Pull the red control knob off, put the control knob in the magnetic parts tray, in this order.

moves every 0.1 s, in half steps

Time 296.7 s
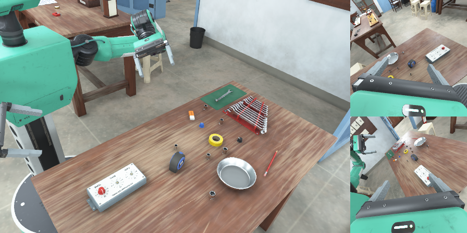C539 R418622374576550542528534410110e325666322 L489613453532551420410543491110e483638572

R497498500 L497498500
R497494500 L497494500e502496497
R497480500e502482501 L499480502e501484498
R497462500e502466501 L498462503e501468498
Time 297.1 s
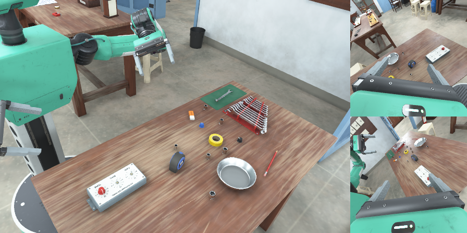C539 R418621374576550542528534410110e325665322 L489612453532551420410543491110e483636572

R496448502e503452500 L496448502e505458494
R496444502e505448496 L497442500e510456487
R499450502e504454498 L498448499e509460489
R500454500e503456500 L497454500e504460495
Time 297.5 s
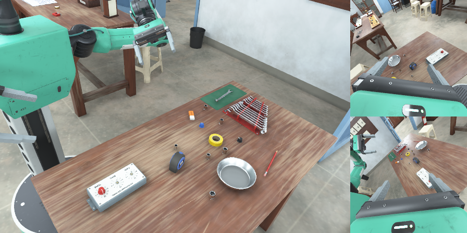C539 R418609374576550542528534410110e326654322 L489600453532551420410543491110e484627570

R497458500e499460502 L497458500e500458500
R496466502e494466505 L496466502e493458510
Le493472510
R497496500
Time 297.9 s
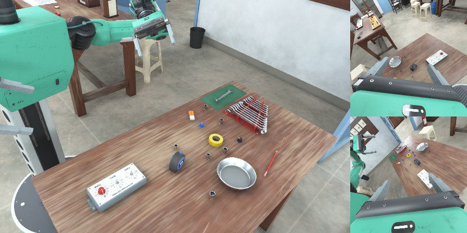C539 R418603374576550542528534410110e325647322 L489595453532551420410543491110e482619572

hold
hold
hold
L490512480500500503500
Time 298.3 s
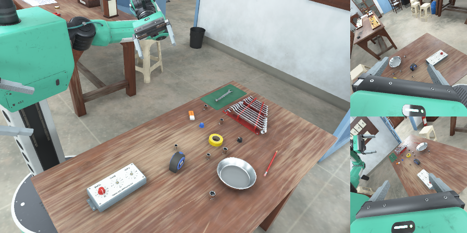C539 R418603374576550542528534410110e325648322 L489595453532551420410542491110e482619572

L481530455501500506500
L474546432501498508500
L468556423500498510496
L462560418500498510500
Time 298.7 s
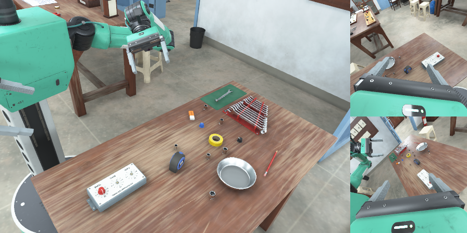C539 R418604373576550542528534410110e325647322 L484605438529553421407536490106e491627556

L460562421500498513493
L457560422500498513500
L457562424501498511493
L454564425501500511500
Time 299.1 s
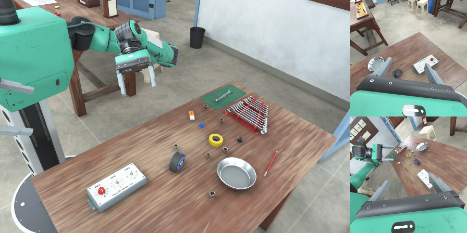C539 R418603374576550542528534410110e325647322 L476619422526556422405528489092e496638536

L455566427501500511493
L452566431499498512500
L451566432499498512493
L451568432501498511500
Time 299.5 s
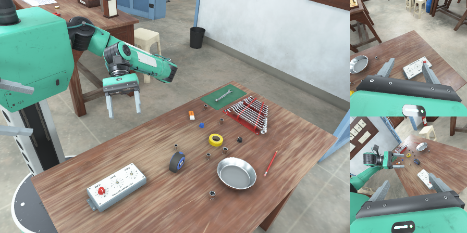C539 R418603374576550542528534410110e325647322 L467631408522558422403520488078e495649518

L452570435501498511493
L452572438500498513500
L451574439499500512493
L454576442500500510500
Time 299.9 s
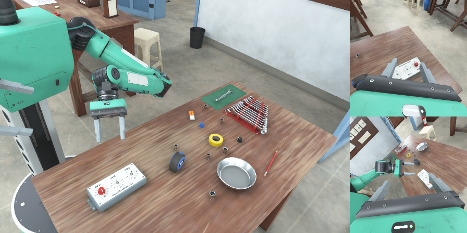C539 R418603373576550542528534410110e325647322 L458647394517560422402512487064e489661505

L457576444500498510496
L462576448500498513500
L468576453500498513500
L478566463
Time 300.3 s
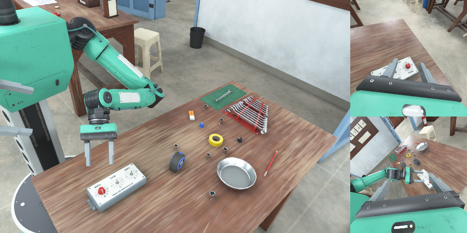C539 R418603373576550542528534410110e325647322 L449665381513562423401503486060e480671498

L487550475499500504500
L494532485499500504500
L499518494
L500506500
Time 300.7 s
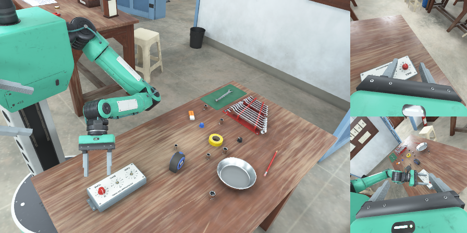C539 R418603373576550542528534410110e325647322 L448672378512562423401501486060e477675497

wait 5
L499496504
hold
hold
hold
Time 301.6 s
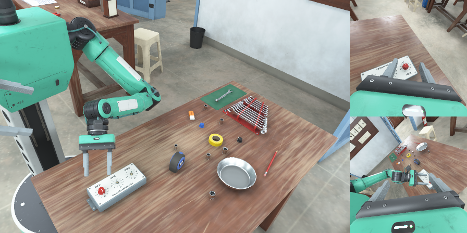C539 R418603373576550542528534410110e325647322 L448671378512562423401501486060e477675497

L502514497499500502494
L505530494499500502485
L507544490
L507548488500500500495
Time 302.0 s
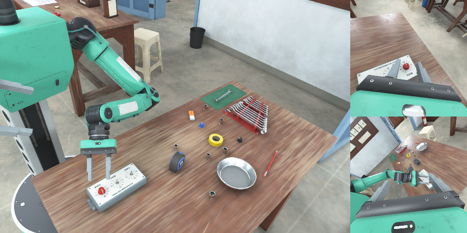C539 R418603373576550542528534410110e325647322 L449677377511562423401500486045e475677499

L505544486
L503534490
L500522493
L501514496
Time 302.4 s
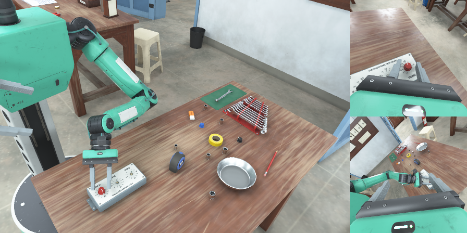C539 R418603373576550542528534410110e325647322 L450685374511563423401500486040e473680499

hold
L499502502500502500497
hold
L500498503500500500463
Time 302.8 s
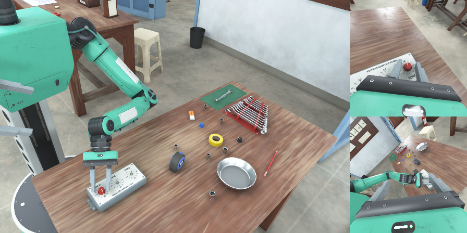C539 R418603373576550542528534410110e325647322 L450686374511563423401500486037e473680499

hold
hold
hold
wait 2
L499490502
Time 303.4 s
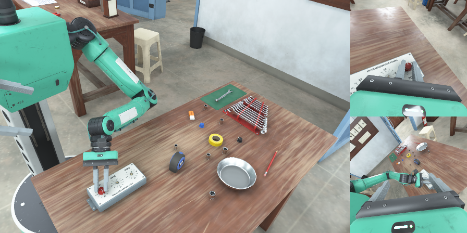C539 R418603373576550542528534410110e325647322 L450686374511563423401500486018e473680499

L499484502
L499478502
L499468502497500500500e512486494
L500460503
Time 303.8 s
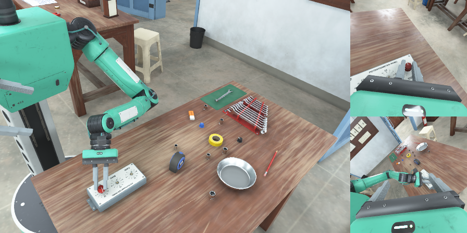C539 R418603374576550542528534410110e325647322 L450682373511563423401500486018e474678498

L500462503
L500460503
L499456502
L499468502
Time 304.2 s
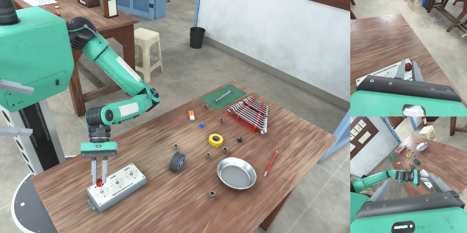C539 R418604373576550542528534410110e325647322 L450674374511563423401500486018e476675495

hold
hold
hold
hold
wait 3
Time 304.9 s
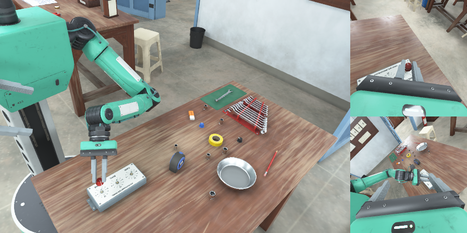C539 R418603373576550542528534410110e325647322 L450673373511563423401500486018e476675495

L523490510500496500500
L549480518500490500500
L573474526498484499500
L588474530498482499500
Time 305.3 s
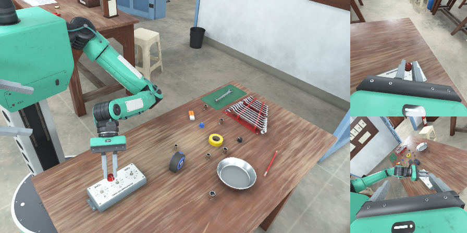C539 R418603373576550542528534410110e325647322 L461670377517562424402500478018e479673498

L598476533498480499500
L606480533500480500500
L607484534500478500500
L607486534498478499500e521476539
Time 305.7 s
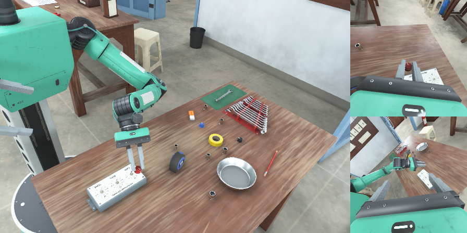C539 R418603373576550542528534410110e325647322 L483666383528562427407499464018e483669506

L606492536498478499500
L606494536498480499500
L606496536500480500500
L606498536500478500500
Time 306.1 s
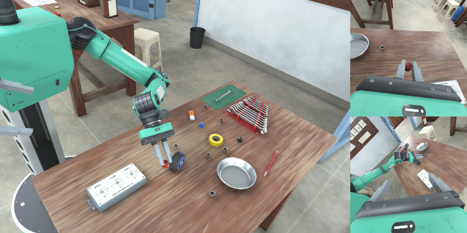C539 R418603374576550542528534410110e325647322 L506665390538562432413499451018e486664514

L604498535498478499500
L604500535500478497500
L603502536500480497500
L605504538498480499500
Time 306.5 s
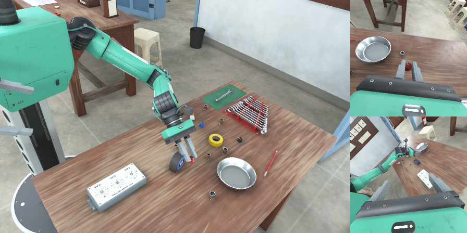C539 R418603374576550542528534410110e325647322 L528666397549561438421500438018e488662518

L605506538500478500500
L603510534500478500500
L598512533498480499500
L593512533498482499500
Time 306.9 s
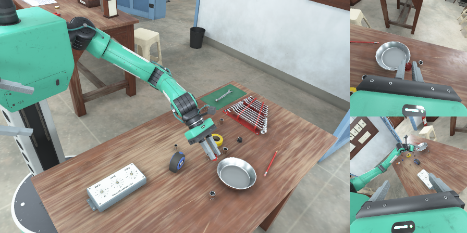C539 R418603374576550542528534410110e325647322 L550668404558561445431499427018e489660519

L578512530501484498500
L561510522501486498500
L535504514
L511500506498496499500
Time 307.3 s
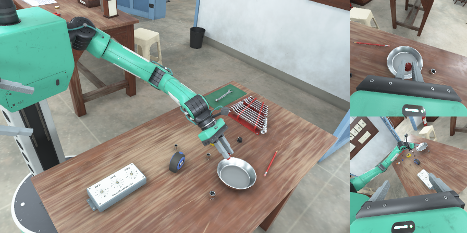C539 R418603374576550542528534410110e325647322 L561670408562561450437500422018e490659517

hold
hold
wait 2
L497496500
hold
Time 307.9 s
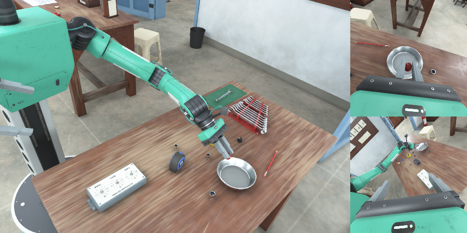C539 R418603374576550542528534410110e325647322 L561670408562560450438500422018e490659517

L497496500
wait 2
L512508494
L525522487
L533540480
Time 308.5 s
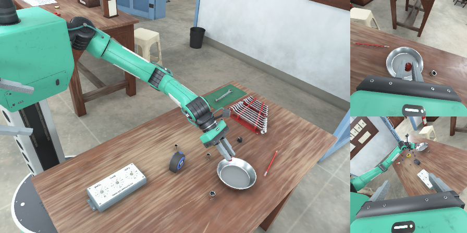C539 R418603374576550542528534410110e325647322 L564672406562560450438500422018e490659515

L533552480
L527560485
L519560492
L508554496
